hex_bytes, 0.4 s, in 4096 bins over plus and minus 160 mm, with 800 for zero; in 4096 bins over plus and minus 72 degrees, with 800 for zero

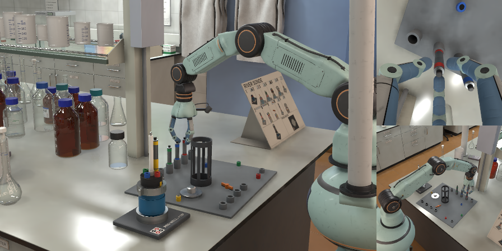R -12 542 1732, 1 100 -1, -48 0 -88, 25, tips 0 -20 147, 17 11 147, -18 10 147. Base. Camera 1446, 0 27 96, 100 -1 0

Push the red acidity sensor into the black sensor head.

800800800800800800E7880084D7FF7CC7D880083B7DD805800800800
